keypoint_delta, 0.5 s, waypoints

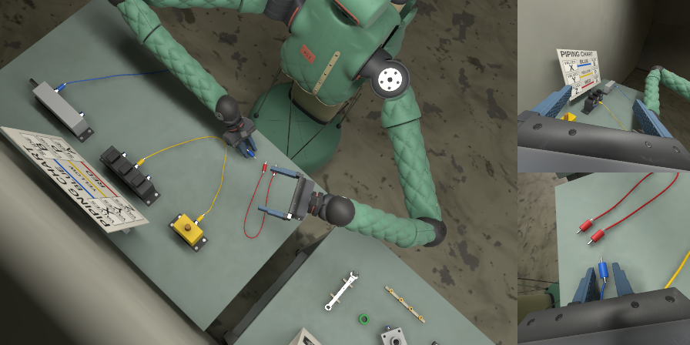R 149 1616 550, 46 74 -48, -72 0 -69, 31. L 170 1254 318, -95 7 30, 31 3 95, 110. Camera 1634, 11 95 28, 99 -11 0

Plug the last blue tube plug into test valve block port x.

R500501499479501479524501522
